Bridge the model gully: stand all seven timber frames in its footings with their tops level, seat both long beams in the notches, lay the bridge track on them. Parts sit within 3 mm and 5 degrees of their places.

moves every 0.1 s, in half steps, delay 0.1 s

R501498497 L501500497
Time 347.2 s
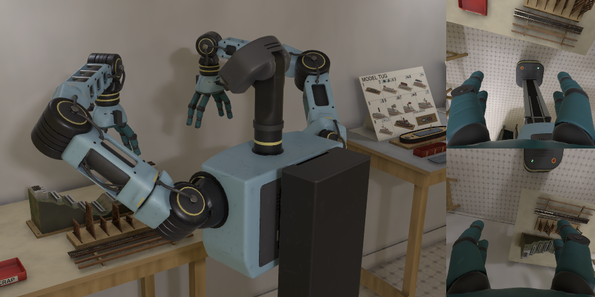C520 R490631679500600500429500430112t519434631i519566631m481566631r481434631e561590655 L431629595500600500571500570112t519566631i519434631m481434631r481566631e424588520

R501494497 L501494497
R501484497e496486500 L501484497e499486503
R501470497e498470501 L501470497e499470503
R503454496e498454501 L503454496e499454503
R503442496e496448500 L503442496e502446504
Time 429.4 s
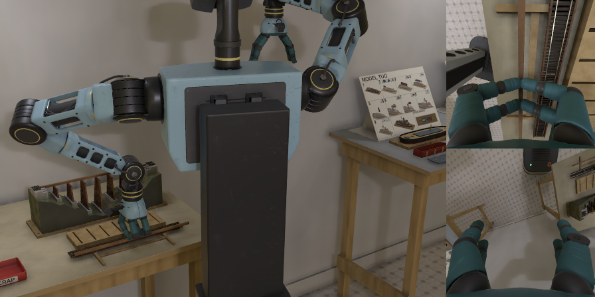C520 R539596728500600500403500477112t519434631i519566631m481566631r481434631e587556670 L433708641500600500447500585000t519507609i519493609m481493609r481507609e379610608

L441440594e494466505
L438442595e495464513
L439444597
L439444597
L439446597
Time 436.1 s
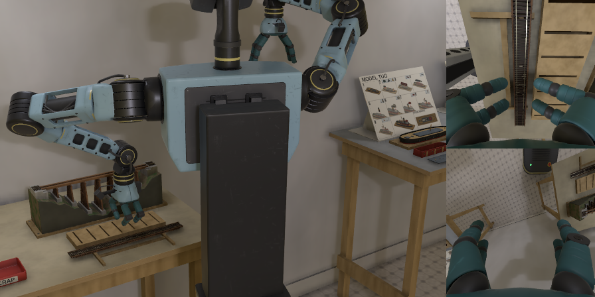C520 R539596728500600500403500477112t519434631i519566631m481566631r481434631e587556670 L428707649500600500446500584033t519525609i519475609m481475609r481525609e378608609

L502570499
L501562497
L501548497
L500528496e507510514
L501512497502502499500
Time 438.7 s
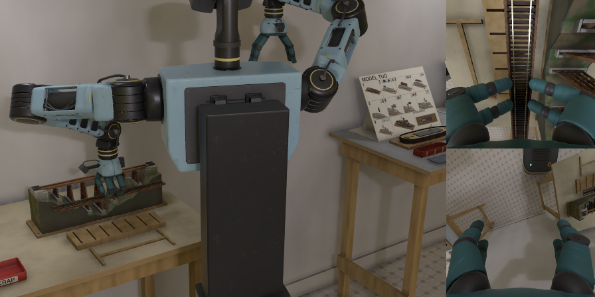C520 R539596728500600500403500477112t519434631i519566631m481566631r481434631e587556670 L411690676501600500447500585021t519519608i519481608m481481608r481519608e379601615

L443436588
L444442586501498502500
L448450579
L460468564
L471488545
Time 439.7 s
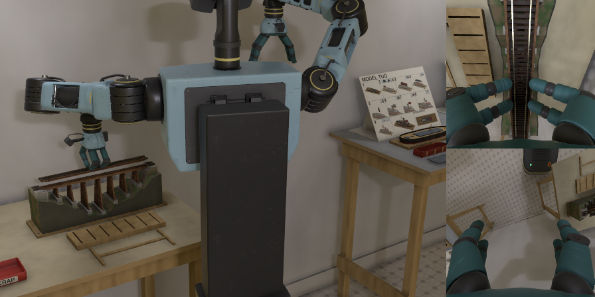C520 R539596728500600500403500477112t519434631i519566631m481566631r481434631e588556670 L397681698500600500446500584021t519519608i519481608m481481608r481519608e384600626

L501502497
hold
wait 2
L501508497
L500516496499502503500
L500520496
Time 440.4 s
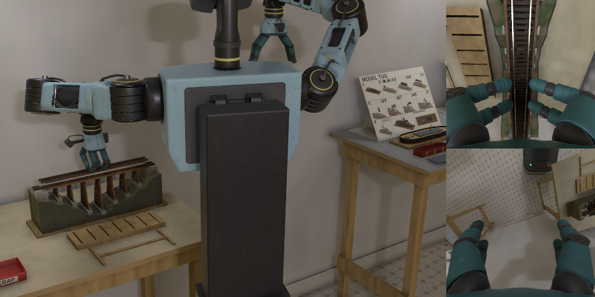C520 R539596728500600500403500477112t519434631i519566631m481566631r481434631e588556670 L397682698500600500446500584021t519519608i519481608m481481608r481519608e384601627

L501516497499500503500
L502510499
L504506500
L504506500
L504508498501500497500t500497498i500504498m500504499r500496498
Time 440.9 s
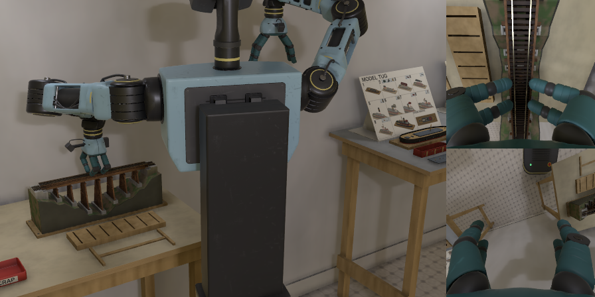C520 R539596728500600500403500477112t519434631i519566631m481566631r481434631e588556670 L397685698499600499446500584021t519519608i519481608m481481608r481519608e385602628

Lt500499499i500501499m500501499r500499499
L501502497t500501500i500499500m500499500r500501500
Lt500504500i500497500m500497500r500504500
Lt500505501i500495501m500495501r500505501
Lt500506502i500494502m500494502r500507502
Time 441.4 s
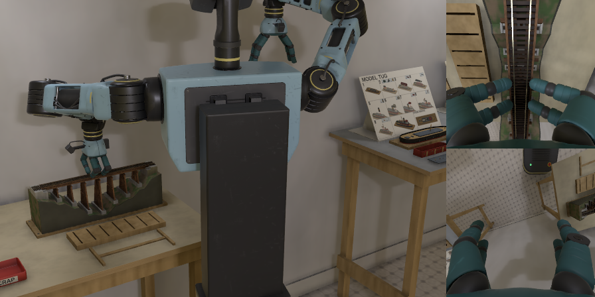C520 R539596728500600500403500477112t519434631i519566631m481566631r481434631e588556670 L397687698500600500446500584027t519522608i519479608m481479608r481521608e385602628

Lr500504502
Lr500503501
hold
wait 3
L501480497
L501460497t500504504i500496504m500496504r500504504e496480497
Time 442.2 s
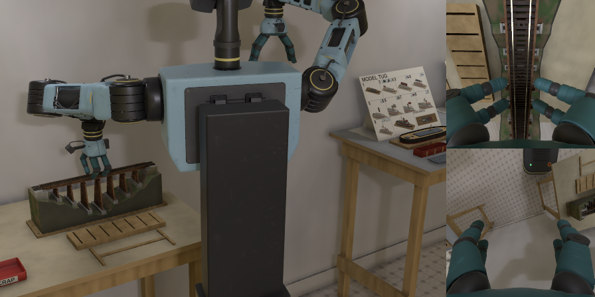C520 R539596728500600500403500477112t519434631i519566631m481566631r481434631e588556670 L397686698500600499446500584035t519526610i519475610m481475610r481526610e385602627

L503442496t500513513i500488512m500488512r500511512
L505434491i500488512m500488512r500511512
L510420484t500509508i500490509m500490509r500510509
L514406478
L518398473
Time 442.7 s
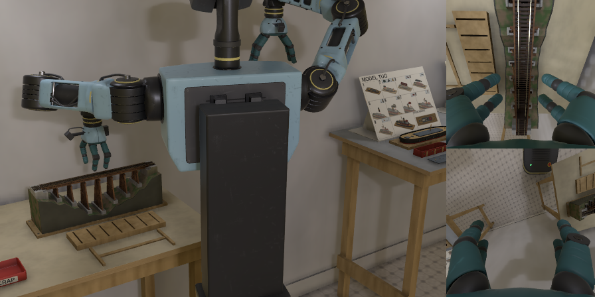C520 R539596728500600500403500477112t519434631i519566631m481566631r481434631e588556670 L399671696500600500446500584062t518540624i519461623m481461623r481539623e382596623

L517402471
L515418477
L511438481
L508464489
hold
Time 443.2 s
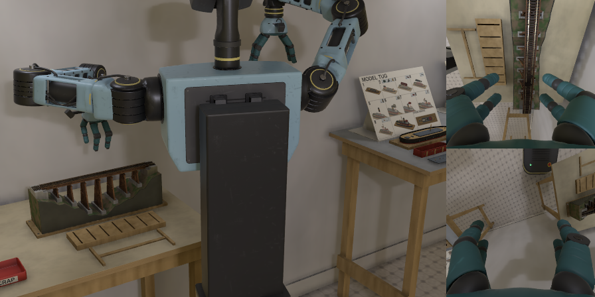C520 R539596728500600500403500477112t519434631i519566631m481566631r481434631e588556670 L401654691500600500446500584064t518540624i519460624m481460623r481540623e380591618

hold
L501500497500500500500
hold
hold
L501498497
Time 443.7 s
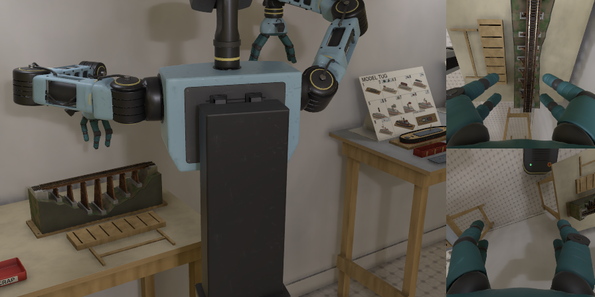C520 R539596728500600500403500477112t519434631i519566631m481566631r481434631e588556670 L401654691500600500446500584064t518540624i519460624m481460623r481540623e380591618

hold
hold
hold
hold
hold
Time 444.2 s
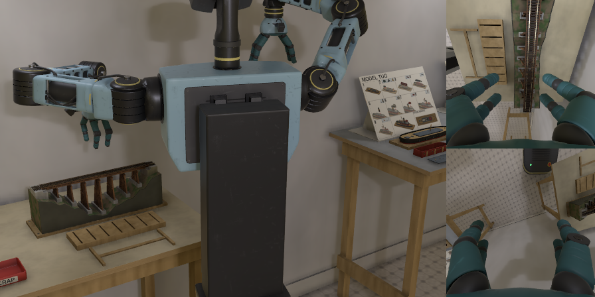C520 R539596728500600500403500477112t519434631i519566631m481566631r481434631e588556670 L401654691500600500446500584064t518540624i519460624m481460623r481540623e380591618

hold
hold
hold
hold
hold
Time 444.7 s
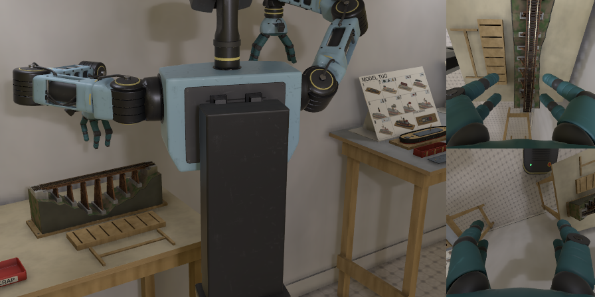C520 R539596728500600500403500477112t519434631i519566631m481566631r481434631e588556670 L401654691500600500446500584064t518540624i519460624m481460623r481540623e380591618

done
